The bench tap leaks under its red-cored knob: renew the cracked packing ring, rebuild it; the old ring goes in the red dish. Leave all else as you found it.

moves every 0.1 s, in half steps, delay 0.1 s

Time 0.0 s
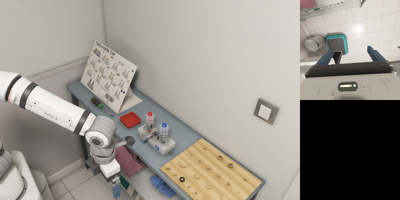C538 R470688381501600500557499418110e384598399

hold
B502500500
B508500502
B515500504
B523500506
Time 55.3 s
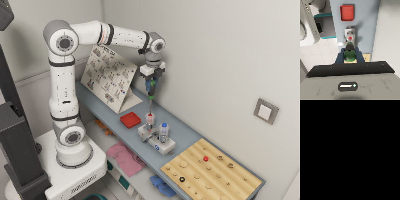C538 R506678501497600502567500574031e429596457

R502502501500382500500
R502502501500382500500
R500502500500390500500
R500502500500428500500
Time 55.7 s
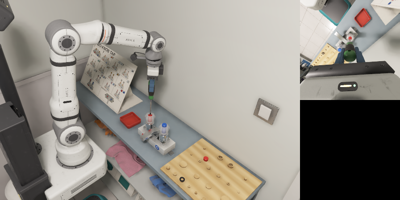C538 R506678501497600499494501600031e430596457

hold
hold
hold
R500498500500500500507
R501492498
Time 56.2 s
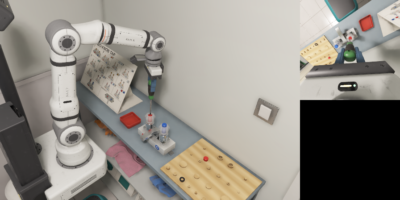C538 R506678501497600498472501596031e430596458

R505480496
R511472493501502498500
R528472480500510496500
R547478465501516494500
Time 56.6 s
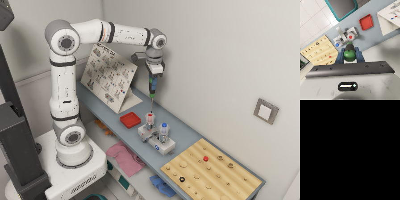C538 R507675500497600499473500596032e430596457

R571486447502524492500
R587496436501528491500
R595508431499530490500
R596520429500530488500
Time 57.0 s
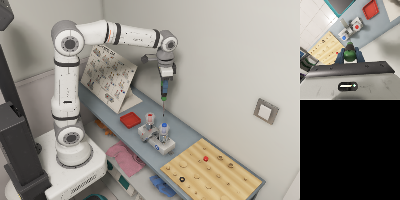C538 R523672489502600500490500600032e434597457

R594528428500532488500
R592534427498532487500
R593538430498530487500
R593540430497530489500
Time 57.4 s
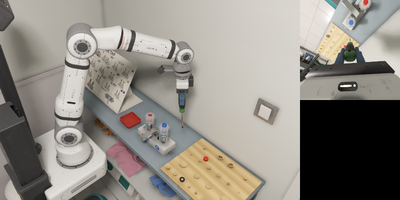C538 R541678475510600499512500599032e446599458

R593540430497530489500
R593540430495530488500
R593540430495532488500
R591538429495532488500
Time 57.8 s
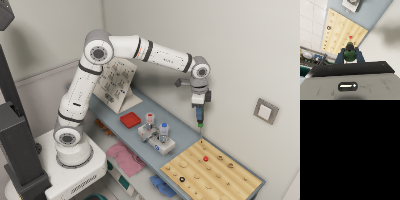C538 R560686461516599494532500595032e460604456

R592540427494530490500
R591540429494530490500
R593540430494530490500
R592538427494530490500
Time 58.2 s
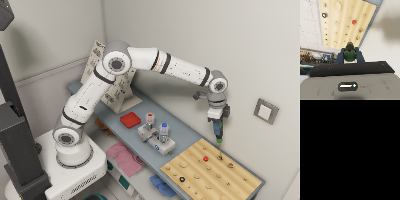C538 R579694446520597487552500585032e475612453

R591538429492530490500
R589540429492530490500
R581544439493528491500
R567546447494524494500
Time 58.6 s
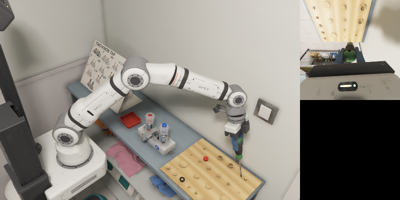C538 R597702432522595479569500573032e491625449

R544550466496516495500
R522552487498508499500
R496550511503504502500
R475550530508502507500
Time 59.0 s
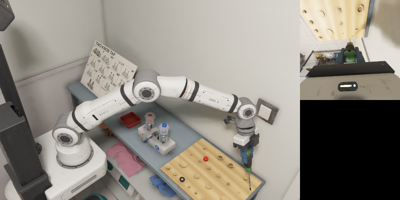C538 R604712426521594475576500565032e501636447

R461552546513500510500
R454566554517500515500
R453574556519500518500
R456576551520500517500
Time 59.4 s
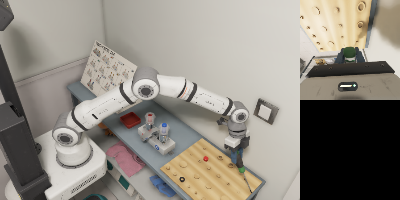C538 R597723435515597482576500565032e500635449

R460578544520500517507
R466582538519500516500
R474580531517500515500
R481572524514500511500
